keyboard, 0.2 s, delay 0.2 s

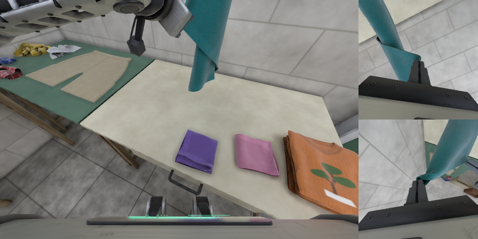R 143 -119 443, -52 48 71, -32 66 -68, 3. L -2 69 386, 29 33 90, -67 -60 44, 3. Base. Head 0 52. Camera 1238, 0 79 62, 100 0 0

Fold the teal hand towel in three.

R> f1 j1 x1 L> a1 r1 x3
